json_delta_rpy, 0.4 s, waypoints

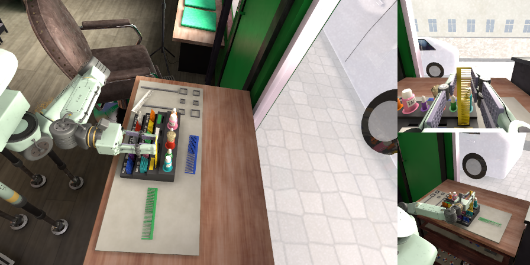R 698 -76 211, 100 1 0, 1 -100 0, 29. Base. Camera 767 -429 798, 11 57 -81, 99 4 16

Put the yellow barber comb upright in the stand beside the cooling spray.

{"arm": {"position": {"x": -0.2, "y": -0.1, "z": -9.6}, "grip": 0.19}, "base": {"forward": 0.2, "left": 0.0, "turn_left": 0.0}}
